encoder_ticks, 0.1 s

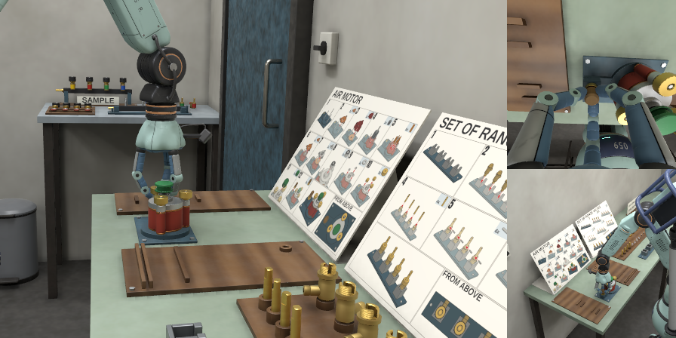R joints -17 19 124 -5 30 139, 363 111 50, 0 -1 -100, -47 -88 1, 16, tips 0 -16 145, 16 7 146, -10 10 145. Torso joints 277. Base. Camera 225 -1052 364, 27 94 -22, 96 -26 4
1859,2263,3457,1988,2389,3627,16,0,-16,145,16,7,146,-10,10,145,277,0,0,2048

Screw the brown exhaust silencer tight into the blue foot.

1861,2260,3457,1993,2387,3553,17,0,-18,145,18,8,146,-11,11,145,277,0,0,2048
